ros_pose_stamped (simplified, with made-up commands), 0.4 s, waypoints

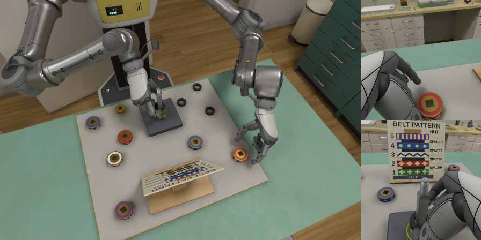R 627 -1 909, 21 45 -87, 91 -42 1, 20, tips 15 23 122, 18 70 124, 7 48 71, -11 45 63. L 846 218 869, 9 -49 -87, -98 -18 0, 49, tips 11 -7 134, 16 -96 135, 7 -47 80, -11 -43 71. Base. Camera 1077 -112 1561, -49 20 -84, 34 94 3
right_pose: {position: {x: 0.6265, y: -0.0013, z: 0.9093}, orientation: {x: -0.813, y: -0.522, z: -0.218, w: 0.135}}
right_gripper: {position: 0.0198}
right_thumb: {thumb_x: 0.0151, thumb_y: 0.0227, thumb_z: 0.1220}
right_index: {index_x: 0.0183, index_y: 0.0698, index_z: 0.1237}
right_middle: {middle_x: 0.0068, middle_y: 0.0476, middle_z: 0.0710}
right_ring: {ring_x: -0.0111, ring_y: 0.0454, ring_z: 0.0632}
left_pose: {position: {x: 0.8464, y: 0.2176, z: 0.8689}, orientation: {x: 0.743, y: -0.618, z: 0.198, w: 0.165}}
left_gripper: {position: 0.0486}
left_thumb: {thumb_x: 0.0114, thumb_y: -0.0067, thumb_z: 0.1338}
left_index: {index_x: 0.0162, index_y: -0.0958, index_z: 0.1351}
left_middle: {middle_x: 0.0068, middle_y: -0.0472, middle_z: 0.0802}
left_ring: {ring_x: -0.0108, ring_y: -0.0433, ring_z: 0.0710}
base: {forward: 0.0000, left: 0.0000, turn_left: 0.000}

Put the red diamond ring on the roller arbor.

right_pose: {position: {x: 0.6268, y: -0.0014, z: 0.8869}, orientation: {x: -0.813, y: -0.522, z: -0.218, w: 0.136}}
right_gripper: {position: 0.0046}
right_thumb: {thumb_x: 0.0151, thumb_y: 0.0278, thumb_z: 0.1210}
right_index: {index_x: 0.0189, index_y: 0.0660, index_z: 0.1224}
right_middle: {middle_x: 0.0068, middle_y: 0.0476, middle_z: 0.0720}
right_ring: {ring_x: -0.0111, ring_y: 0.0454, ring_z: 0.0641}
left_pose: {position: {x: 0.8466, y: 0.2177, z: 0.8688}, orientation: {x: 0.743, y: -0.618, z: 0.198, w: 0.164}}
left_gripper: {position: 0.0490}
left_thumb: {thumb_x: 0.0111, thumb_y: -0.0069, thumb_z: 0.1335}
left_middle: {middle_x: 0.0068, middle_y: -0.0472, middle_z: 0.0803}
left_ring: {ring_x: -0.0108, ring_y: -0.0441, ring_z: 0.0706}
